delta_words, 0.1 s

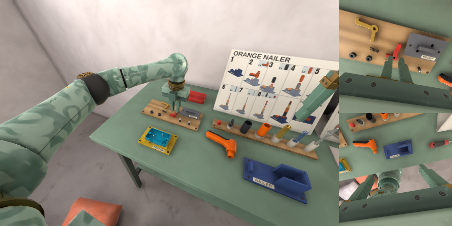R 321 170 154, 0 100 -1, 92 -1 -40, 110. L 27 395 445, -1 100 -2, 91 0 -41, 15. Base. Head 24 43. Camera 449, 0 69 73, 100 0 0

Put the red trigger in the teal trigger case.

R right 0 L right 5 down 1 away 13 tipaway 1 B500500500
